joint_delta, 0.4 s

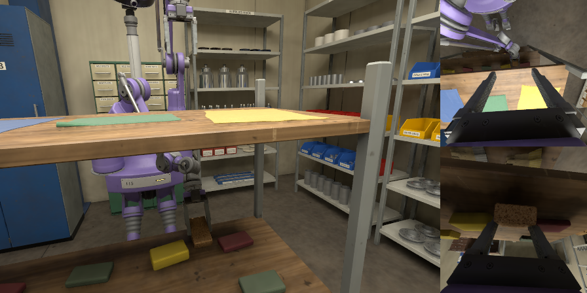R joints -44 46 150 -34 60 53, 454 172 737, 61 0 -80, 0 100 0, 62. L joints -1 4 29 0 83 1, 307 170 1351, 0 0 -100, 0 100 0, 80. Torso joints 295. Camera 1154 38 1203, -93 29 -23, 30 95 -2

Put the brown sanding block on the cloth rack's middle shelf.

R507539519506497493494 L501503500501501499500
